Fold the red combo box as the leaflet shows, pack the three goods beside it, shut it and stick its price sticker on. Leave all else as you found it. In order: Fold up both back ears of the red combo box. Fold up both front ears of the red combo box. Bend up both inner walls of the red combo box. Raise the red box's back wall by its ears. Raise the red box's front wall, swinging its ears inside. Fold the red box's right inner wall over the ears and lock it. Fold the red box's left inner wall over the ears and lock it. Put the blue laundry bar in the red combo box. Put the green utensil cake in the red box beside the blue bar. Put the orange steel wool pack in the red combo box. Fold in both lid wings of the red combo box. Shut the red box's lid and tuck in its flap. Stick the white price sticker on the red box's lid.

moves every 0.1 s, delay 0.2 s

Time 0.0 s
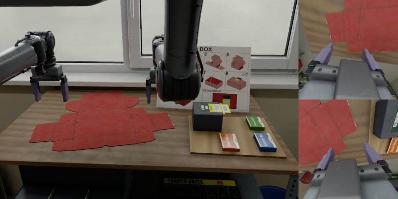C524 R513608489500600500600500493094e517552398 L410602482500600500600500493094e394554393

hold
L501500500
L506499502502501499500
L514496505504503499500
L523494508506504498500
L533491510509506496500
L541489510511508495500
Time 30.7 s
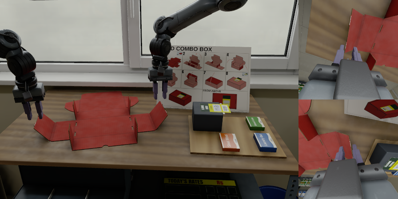C524 R509617520499600496598501519028e565511490 L397617476498599517598499518028e338511433

R458497520496500500500 L544498476511500500500e513515504
R459498520497500500500 L542498477510500501500e520513519
R462504518497500500500 L536504483509500501500e529511535
R469511514497500500500 L530513490508500500500e536511541
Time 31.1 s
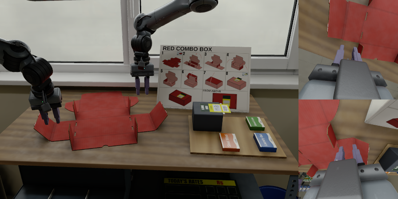C524 R490615529499599489598503519028e543513498 L416616465497595532598497518028e343518433

R482520506 L516521502e528511525
R494527499 L504527511
R499528496 L500527512
R500523496 L499522509500500500500
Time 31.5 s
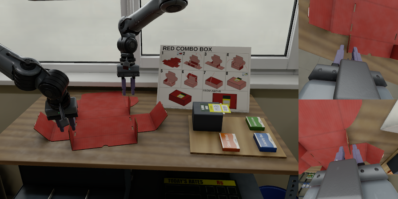C524 R476620534499599485598504519028e519514498 L429621462495591542598497518028e355523447

R500513499 L499512506
hold
L500500501
hold
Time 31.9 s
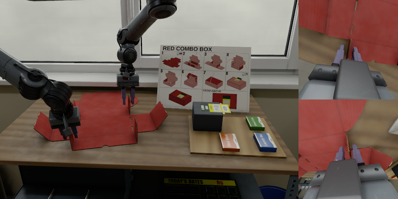C524 R476630532499599485598503519028e511517494 L428630466495591542598497518028e358527445

R501500500500500500472 L500500500500500500472
hold
hold
hold
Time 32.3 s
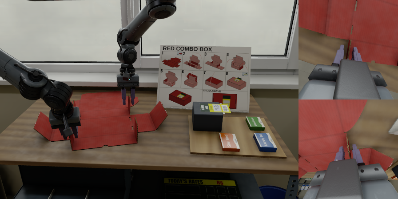C524 R476630532499599486598503519028e511517494 L428630466495591542598497518028e358527445

hold
hold
hold
hold
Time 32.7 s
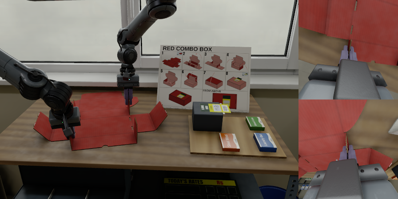C524 R476630532499599486598503519007e511517494 L428630466495591542598497518007e358527445

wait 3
R500500500501500500500 L501499501497500499500
R501499499503500501500 L502498502493500498500
R501499499505499501500 L502497504488500497500
R501498498506500501500 L500496506485500496500e495508476
R500498498506500501500 L497496507482499495500e503507488
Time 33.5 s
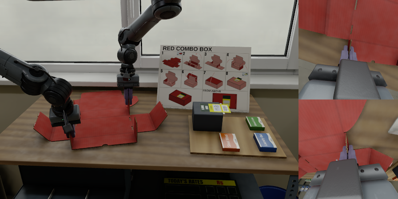C524 R476629532499599489598503519007e515518495 L429630466497594535598496518007e356527441

R500498497507499502500 L497497508480499495500e510507502
R500498497507499502500 L498497510478499495500e516506515
R501498496508499502500 L499497511475498494500e521503524
R500497496509499502500 L498498512474498494500e525500530
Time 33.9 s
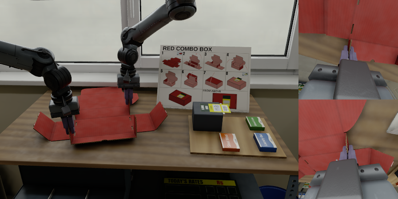C524 R477628531497600500598503519007e528519495 L427628469505600507598494520007e357531435

R501498495509499502500 L499499512475498495500e527496535
R500498495509499502500e520499497 L499501511477498495500e529491539
R500498495509499502500 L499502510480497496500e531487538
R500497495510499502500 L499502508485498498500e529489530
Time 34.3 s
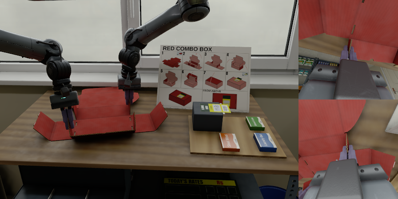C524 R477627530494599513598503518007e539520494 L426627473515594469597492524007e366531448

R500498493510499501500 L500502507491498499510e522494519
R500498493510498501500 L501502505496498500509e512496509
R499499494510498502500 L500502504
R499499494510498502500
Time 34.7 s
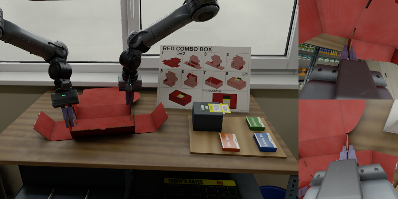C524 R478626528492596527598503518007e546520492 L426627476521584450596493528007e378527461

R499499493510498502500 L501501504502499501500
R500499495510498501500 L500493507505501503500
R502500496510499501500 L499483513509503505500e482486505
R501500496511499501500 L498475519512504506500e479476511
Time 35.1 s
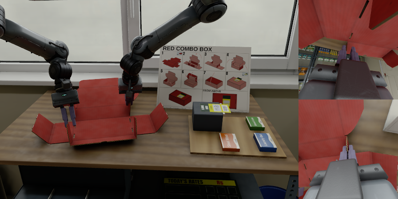C524 R477626526489591539598503520007e551520490 L426626477520585451596493528017e379526462

R501500496511500502500 L498471522514505507484e482471514
R501500497509500502500 L497476527516504506500e487474513
R501500497508499501500 L496484534517503505500
R500500497507499500500 L494492539517501504500
